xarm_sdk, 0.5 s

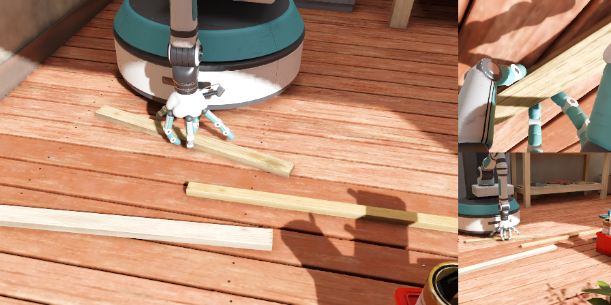R 410 32 19, 0 0 -100, 97 -25 0, 46, tips 0 -31 147, 113 -36 129, 18 25 147, -18 25 147, -113 -36 129. Camera 1383 311 753, -78 -13 -62, -19 98 3
arm.set_servo_cartesian([410.4, 31.9, 18.8, -179.7, 0.1, 75.6])
arm.set_gripper_position(248)
arm.move_thumb(0.0, -31.2, 147.4)
arm.move_index(113.0, -36.4, 128.9)
arm.move_middle(17.8, 25.3, 147.4)
arm.move_ring(-18.1, 25.2, 147.4)
arm.move_little(-112.9, -36.4, 128.9)

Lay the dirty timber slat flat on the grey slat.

arm.set_servo_cartesian([410.2, 31.9, 22.3, -179.7, 0.1, 75.6])
arm.set_gripper_position(148)
arm.move_thumb(0.0, -7.1, 132.4)
arm.move_index(102.7, -33.1, 137.8)
arm.move_middle(6.0, 7.5, 135.8)
arm.move_ring(-6.1, 7.5, 135.6)
arm.move_little(-102.7, -33.1, 137.8)
